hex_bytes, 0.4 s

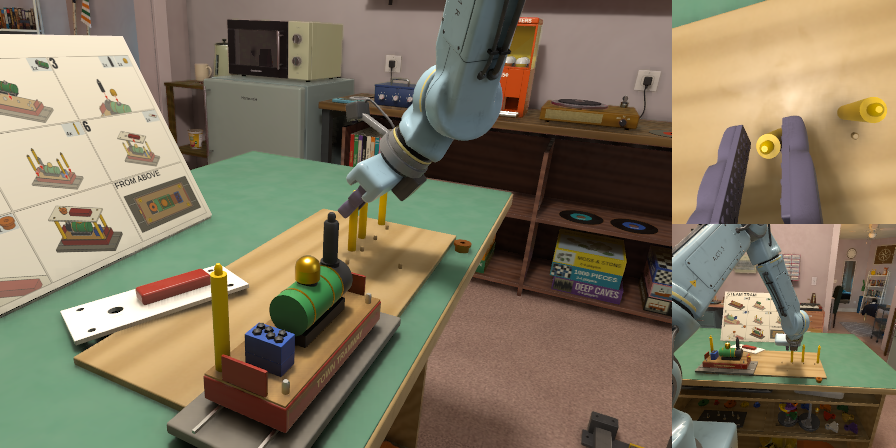R 37 217 650, -55 78 31, 49 -1 87, 22. Camera 295, 1 36 93, 100 -4 0

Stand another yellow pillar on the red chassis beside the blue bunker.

800800800800800800E7B
